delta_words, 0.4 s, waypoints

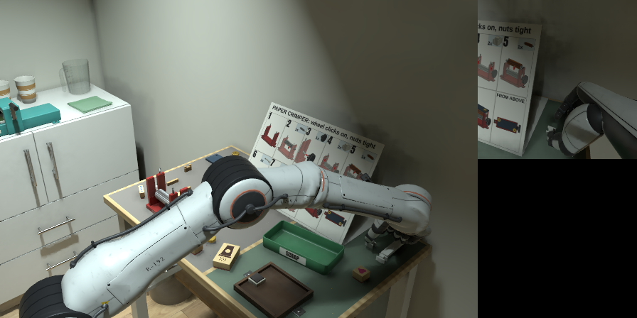R 365 777 1036, -31 87 39, 78 0 62, 17, tips 21 39 176, 22 94 178, 9 62 106, -14 57 94, -30 56 85. Base. Camera 831, 0 47 88, 100 0 0

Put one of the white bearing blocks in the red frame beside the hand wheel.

R left 7 down 32 away 7 cw 1 open 1t500500500i499501500m500500500r500500500l500500500 B500500500
